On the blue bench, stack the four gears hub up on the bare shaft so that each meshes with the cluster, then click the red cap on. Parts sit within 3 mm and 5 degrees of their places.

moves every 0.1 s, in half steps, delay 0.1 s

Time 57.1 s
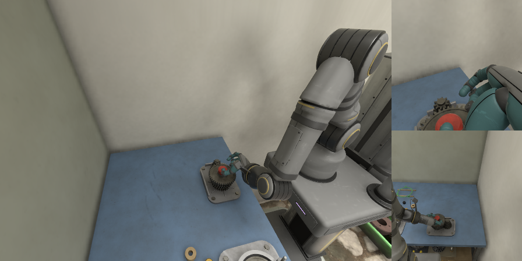C538 R524621357430562536547500589027t513512591i513567592m506536559e572525338

R503518505
R504522501
R502524500
R500524502t495500500
R498522501t494500501
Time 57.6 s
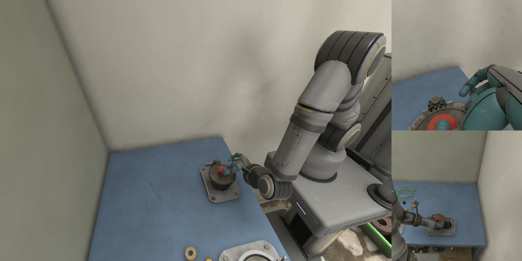C538 R526624358430561536546501589027t520512590i513567592m506536562e571526337

R497522503501500496500t491500501m500500501
Rt488500501
Rt485501501
Rt483501501
Rt481501501
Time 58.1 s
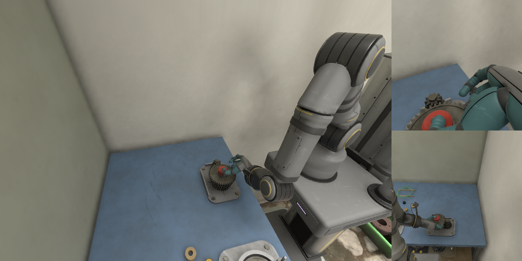C538 R526625357429561535546502589028t525511590i513567592m506536563e570526337

Rt480501500
R493514504t478502500
R493504504t477502500
R493490502t475500499i500503499
R495468503t477493504i500508506
R502448500t477490506i500509508
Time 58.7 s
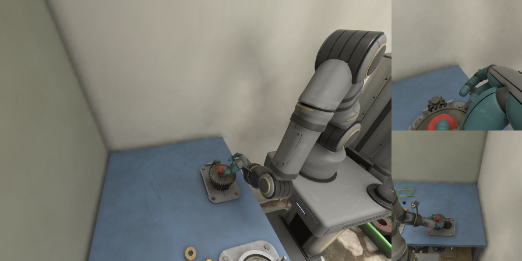C538 R525622358430562536547502588030t512511592i513570593m506536563e573525339

R514434493503500497500t481489504
R524430487t496493503
R535436482500500498500t512498502
R540444479499500498500t516501502
R538456480t512502501
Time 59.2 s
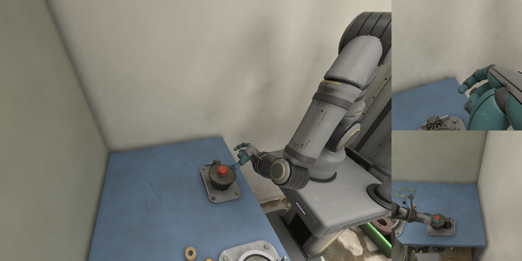C538 R532608355431563536546500589043t507501598i513576599m506536563e588518345

R528470486
R514484491
Rt501500500
hold
hold
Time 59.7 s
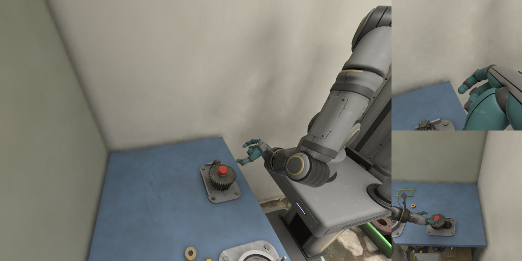C538 R536603352431564536546500589041t512502599i513576599m506536563e593517348

hold
hold
R498500501
hold
hold
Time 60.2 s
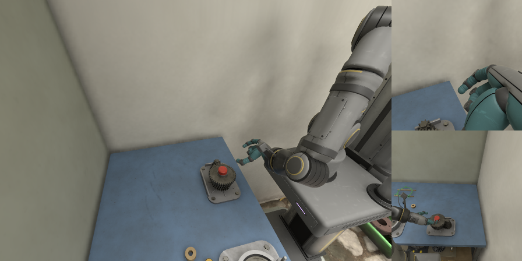C538 R535604352432563536546500589041t513502599i513576599m506536563e593517347

R498500501
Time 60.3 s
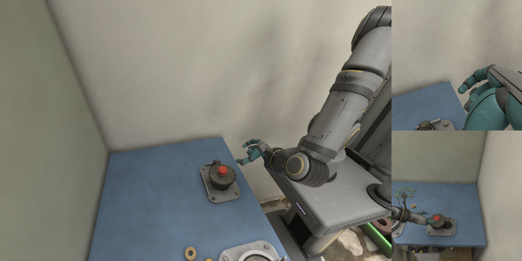C538 R535604352432564536547500589041t513502599i513576599m506536563e593517347

done
